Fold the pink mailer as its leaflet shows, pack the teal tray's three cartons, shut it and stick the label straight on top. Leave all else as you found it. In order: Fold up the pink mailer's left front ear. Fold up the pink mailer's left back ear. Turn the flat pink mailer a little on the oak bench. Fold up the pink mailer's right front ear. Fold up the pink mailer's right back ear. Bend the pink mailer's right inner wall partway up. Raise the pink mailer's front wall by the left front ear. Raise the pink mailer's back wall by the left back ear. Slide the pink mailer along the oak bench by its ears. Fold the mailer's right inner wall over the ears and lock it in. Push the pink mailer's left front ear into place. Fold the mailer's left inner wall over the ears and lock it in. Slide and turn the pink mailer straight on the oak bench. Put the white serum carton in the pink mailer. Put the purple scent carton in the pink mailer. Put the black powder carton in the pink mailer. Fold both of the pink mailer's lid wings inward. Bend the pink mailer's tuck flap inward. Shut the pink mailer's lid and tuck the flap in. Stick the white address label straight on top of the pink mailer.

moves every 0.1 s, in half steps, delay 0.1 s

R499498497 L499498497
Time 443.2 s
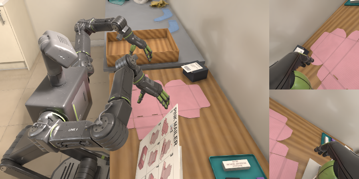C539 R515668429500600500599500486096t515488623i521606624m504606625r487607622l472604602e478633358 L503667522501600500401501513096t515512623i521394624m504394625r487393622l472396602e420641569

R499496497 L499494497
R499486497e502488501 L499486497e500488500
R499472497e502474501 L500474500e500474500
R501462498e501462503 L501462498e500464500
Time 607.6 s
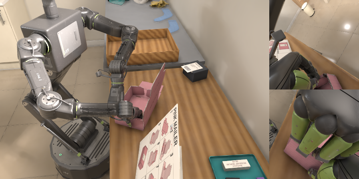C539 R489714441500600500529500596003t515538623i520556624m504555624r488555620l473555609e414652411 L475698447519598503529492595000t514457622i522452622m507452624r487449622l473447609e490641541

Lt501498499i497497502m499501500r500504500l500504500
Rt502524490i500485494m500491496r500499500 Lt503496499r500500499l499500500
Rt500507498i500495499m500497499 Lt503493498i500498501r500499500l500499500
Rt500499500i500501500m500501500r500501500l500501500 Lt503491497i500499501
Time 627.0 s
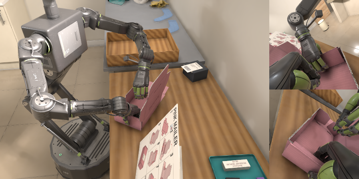C539 R487713444499600498546502589019t513533623i521567625m503567624r487565621l472567610e408650407 L500692468495598479522521595000t514462624i521452625m504450624r488449622l473447609e496650574

hold
L498502503i500498500e501494498
L497520508500498500500
L501542513500496500500
L501562517500494500500
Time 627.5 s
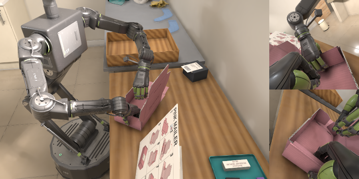C539 R487713444499600498546502589019t513533623i521567625m503567624r487565621l472567610e408650407 L500694468495598479522521595000t514462624i521452625m504450624r488449622l473447609e496650574

L502568520500492500500
L500568519500492500500
L500564514498494499500
Rt504529488m501488495 L499548509
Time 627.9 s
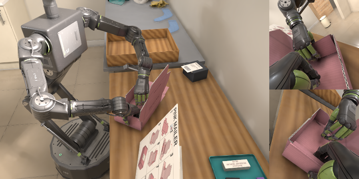C539 R487713444499600498546502589019t514533623i521567625m503567624r487565621l472567610e408650407 L500709472496598480517521596000t514462624i521452625m504450624r488449622l473447609e493657577

L500532504e496512495
L499526502i501498500
R501494503 L496532502503500499500t502483493i500506497m500504499
Rt504533486i499478492m501486495l500497500 L496534502t503470484i499514492m501508496
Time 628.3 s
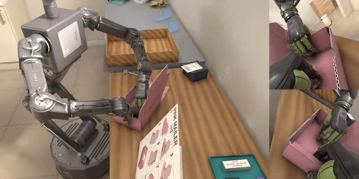C539 R487713443500600498546502589019t514532623i521567624m504566624r487565620l472567610e408650407 L501716473497598478516522596000t515460624i521451625m504450624r488449622l473447609e492660578

Lt505464478i498518489m501510495
Lt505469480
R501494503503498499500 Lt506469481i502521489
R500494504509494496500
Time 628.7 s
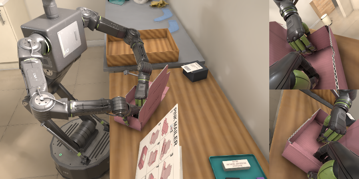C539 R487713444499600498546502589018t514532623i520565624m504565625r488564620l473565610e408650407 L501716472497598478515522596000t514454621i519449625m505453623r488449622l473447609e492661577

R498494503517492492500 Lt506469481
R494494501521494489500t504535485i500480493r500499500l500499500 Li500521489
R494494498521496489500
R496494500513498494500 Lt506468481i499522489
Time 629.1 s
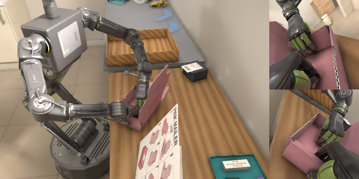C539 R487713443504600508542491590017t514532624i520565624m504564625r488563620l473564610e406653407 L501716472497597478515522596000t514454621i520449625m505453623r488449622l473447609e492661577

R498494503507498497500t504533485i500479492r500498500
hold
Lt506468481i498522489
Rr500497499
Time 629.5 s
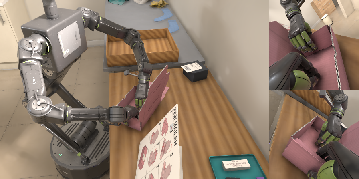C539 R487713443507599513541485590017t514533624i521565625m504564625r487563621l473563610e405654407 L502716472497597478515523596000t514453621i521449625m505453623r488449622l473447609e492661577

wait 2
R501496510489502507500t502517494i500489496m500494497r500498500
R504498517474504515500t501500500i500500501m500499500r500501500e529470502
R507498519469504516500t500498500i500502500m500502500r500503500l500502500e537464505
R507500519469506516500t500499499i500505500m500505500r500505500l500505500
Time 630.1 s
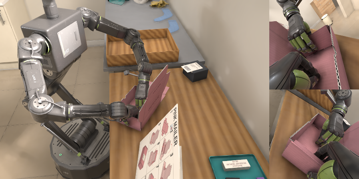C539 R487713444502600504543495590020t514529624i521565625m504564625r487562621l473563610e407651407 L502716472497597478515522596000t514453621i521449625m505452624r488449622l473447609e492661577

R507500519469506516500t500493499i500511500m500512500r500510500l500511500
R508498517470504514500t501494499i500512500m500512500r500509501l500511500
R505496510480504509500t502496499i500507500m500507500
Ri500502500m500501501
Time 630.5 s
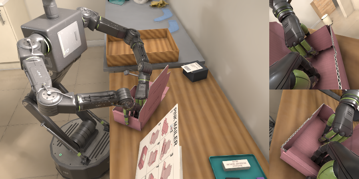C539 R489713446490598482545521587042t514518624i521576625m504575625r487572621l473574610e416646410 L502716472497597478515523596000t514453621i521449625m505452624r488449622l473447609e492661577

Rt501502500i500497500m500497500
Rt500511500i500496500m500499500r500499500l500498500
Rt501520497i500492499m500497499r500498500
Rt502528494i500489498m500495498r500497499
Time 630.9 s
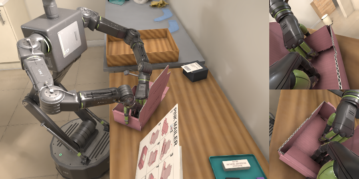C539 R489712447489597479546524586044t515517624i521576625m504576625r487574622l473576610e417645411 L502716472497597477515523596000t514453621i521449625m505452624r488449622l473447609e492661577

Rt502523495r500497499
Rt501518496i500493499m500497500l500498500
Rt501515497m500499501r500499500
Rt502528491i499488497m500496499r500498500
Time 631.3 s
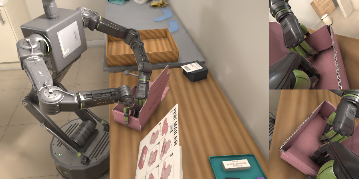C539 R488712446488597479546524585034t515522624i521572625m504572624r487571621l473574610e417645410 L502716472497597478515523596000t514453621i521449625m505452624r488449622l473447609e492661577

Rt504539484i499482495m500493498r501496500
R501500506501498498500t504540484
R501500503505496496500t504540483i500482495m501491498r500497500l500498500
R499498502507496497500r500496499
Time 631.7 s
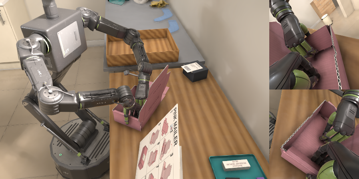C539 R488713445489597479546523586029t515526623i521569624m504571624r488568621l473573610e416645410 L502716472497597478515522596000t514453621i521449625m505452624r488449622l473447609e492661577

R499500502507496497500t504538484m500490497
R497500501508496495500i499481494r500496499
R497500498509496496500t503536485
R495500497510496495500t503534485i499480494m500489495
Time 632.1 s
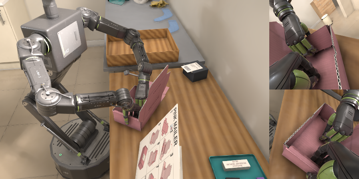C539 R488712444492598484544518588027t516529623i521570625m504571626r488567621l473571610e414646409 L502716472497597478515523596000t514453621i521449625m505452624r488449622l473447609e492661577

R494500494511496493500
R494500494514496492500t503532486i500478493m501487494r501495499
R493500493514496492500
R493504493510496495500t502529487
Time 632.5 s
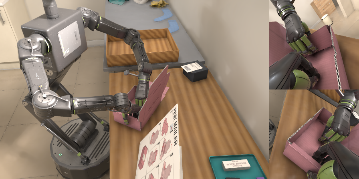C539 R487712443497600493542508590023t516532622i521571625m504570625r488567621l473571610e411648408 L502716472497597477515523596000t514453621i521449625m505452624r488449622l473447609e492661577

R494504494506498499500
hold
R495504497502500501500
hold
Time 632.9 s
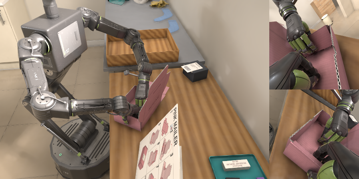C539 R487712443499600496541504591022t517534622i521571625m504570625r488567621l473571610e409649408 L502716472497597477515523596000t514453621i521449625m505452624r488449622l473447609e492661577

Rt501527489r500496499 Lt505475485i498519491m500506497
Lt503482490i499514494m499504498
Lt502490495i500509497m499501500
Lt500499499i499504499m499499501
Lt499506501i497499500m499497502
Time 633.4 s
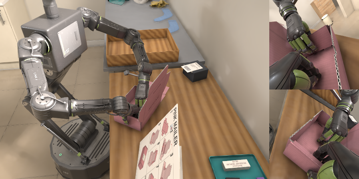C539 R487712443499600497541503591022t516534622i521571625m504570625r488567621l473571610e409649407 L502716472497597477515523596000t515452621i525451625m504452623r488449622l473447609e492661577

hold
R496502500503500499500 Lt501492496i498507497m500501500
R494500501506502499500 Lt504477489i498515493m501505499
R495496504509502496500 L493526507t506469482i497520489m501508497
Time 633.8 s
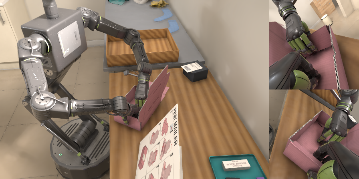C539 R487712443500600498541502591021t516534622i521571625m504570624r488567621l473571610e409650407 L501717472497597478515523596000t514455621i522450625m503452623r488449622l473447609e492661577

R497494505513500494500t501530487i499475492m501486495r501492498l500496500 Lt507469482i500520489
R496494502519500493500
R495494497525500490500 Li500521489
R495494492527500487500t502532485m500490496r500494498l500498500 Lt508471483i499521489m503508496
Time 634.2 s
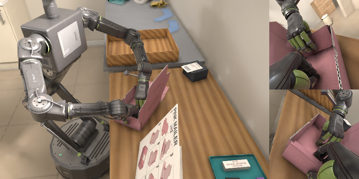C539 R487711443504600507542492590019t515533623i522567625m505566624r488564621l473568610e406652407 L501716471497597477515523596000t512451620i520450625m502452623r488449622l473447609e492661577

R495494492526500488500e481516500
R497494493517500492500
R499494497 Lt507472482m501510495
Rt503529487m500489496r501492497 Lt506474483i498519490m500509496
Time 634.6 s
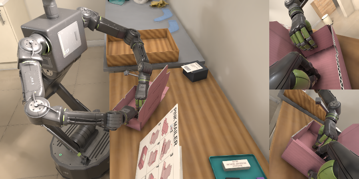C539 R486711443511596524541473587018t515534622i522568625m504567624r488565621l473566610e402655407 L502716471497597477515523596000t514450621i521450625m505450624r488449622l473447609e492661577

Lt504481488i499515493m498507497
Lt502489493i500510496m497504499
Lt503497497i503505499m499502501
Lt503505500i505501500m500499502
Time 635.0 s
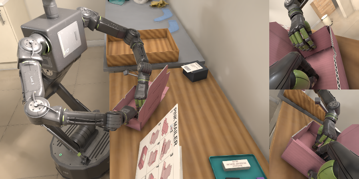C539 R486711443512596524541473587018t515534622i522567625m504566624r488565621l473566610e402656407 L501716472497597477515523596000t511452620i517450625m502450624r488449622l473447609e492661577

Lt500507501i501499500m500497502
Rt502524490i498482494m500491496r500494498 Lt500506501m500497503
R501498503491500504500t501509497i499493498m500497499r500498499
R502502504479500511500t500499500i500501500m500501500r500501500l500501500 Li501497501
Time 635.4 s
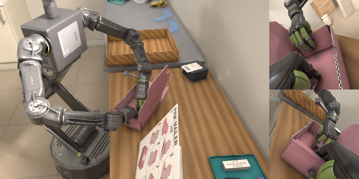C539 R486711443512596524541473587018t515534622i522567625m504567624r488565621l473566610e402656407 L501717471498597477515523596000t513455620i523451625m503451623r488449622l473447609e492661577

R501508506473502513500t500497500i501503500m500503500r500503500l500503500 Lm499497503
R501512506471502512500t500497500i501504500m500504500r500504500l500505500
R501516506471500512500r500503500 Lm499497503
R501516506473500513500
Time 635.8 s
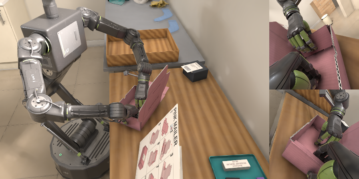C539 R486712443504600507542492590025t515530623i522572625m504570625r488568621l473569610e406651407 L501717472498597477515523596000t513457620i523451625m503451624r488449622l473447609e492661577

R498510503482500510500r500501500 Lt501497500i500501500m500499502
Lt503482493i498509496m500503500
Lt505470484i497517491m501507497
Ri500498500 Lt506470482i496519489m501508496
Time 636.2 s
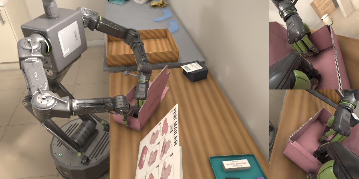C539 R487714444497600494542507590029t515529623i522574625m504572624r488570621l473571610e410649408 L501716472498597477515523596000t513454620i523451625m503451624r488449622l473447609e492661577

Lt506473484i497519490m502508496
Li499519490
Rt500500502i499501500m500500501r500494500l499495500 Lm503509496
Rt501514501i499497500m500497501r499489500l500486498 Li499520490
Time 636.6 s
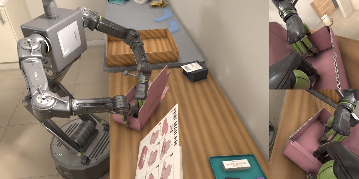C539 R487714444497600494542507590029t515529623i522574625m504572625r488570621l473571610e410649408 L501716472497597477515523596000t512448619i521451625m502450624r488449622l473447609e492661577

Rt501514500i500492501m500492502r499489499l501486498 Lt506480488i499516492m503508497
Rt502518498m499492502r499488498l502488498 Lt504488493i500512495m502506498
R498504499t503527492i500494500m499491501r500486496l502491498 Lt502495497i501507498m501504499
Rt504532489m500489499r501485495l503489497 Lt500503500i500501500m500502500
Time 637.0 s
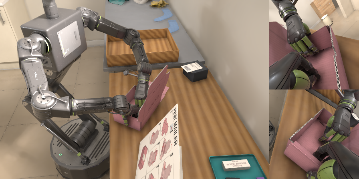C539 R486713444497600494542507591022t515532626i522570627m503569627r486565622l473558608e410649408 L501716472497597477515523596000t514449619i523452625m503450624r488449622l473447609e492661577

Rt503532489r502485494l504489496 Lt498509502i498495501m500500501
Rt502532488i500496500l505488495
Rt502533488i500495500l506488494 Lm500500502
Lt499506501i501497501
